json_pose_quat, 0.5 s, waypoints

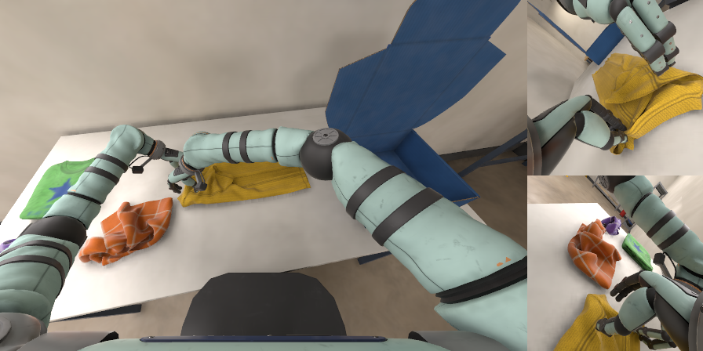R 423 248 70, -1 0 -100, 2 100 0, 41, tips 12 12 105, 18 66 105, 3 66 105. L 530 284 28, 1 -7 -100, -21 98 -7, 0, tips 12 -29 105, 18 -40 105, 3 -40 104. Base. Head 0 48. Camera 134 3 563, 57 0 -82, 0 -100 0
{"right": {"position": [0.423, 0.248, 0.070], "rotation": [0.003, -0.010, -1.000, 0.002], "gripper": 0.041, "thumb": [0.012, 0.012, 0.105], "index": [0.018, 0.066, 0.105], "middle": [0.003, 0.066, 0.105]}, "left": {"position": [0.530, 0.284, 0.028], "rotation": [0.003, -0.106, 0.994, -0.034], "gripper": 0.000, "thumb": [0.012, -0.029, 0.105], "index": [0.018, -0.040, 0.105], "middle": [0.003, -0.040, 0.104]}, "base": [0.000, 0.000, 0.000], "head": [-0.001, 0.836]}

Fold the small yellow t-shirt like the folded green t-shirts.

{"right": {"position": [0.422, 0.254, 0.067], "rotation": [0.001, -0.002, -1.000, 0.000], "middle": [0.003, 0.067, 0.105]}, "left": {"thumb": [0.018, -0.067, 0.084], "index": [0.013, -0.016, 0.090], "middle": [0.005, -0.030, 0.098]}}
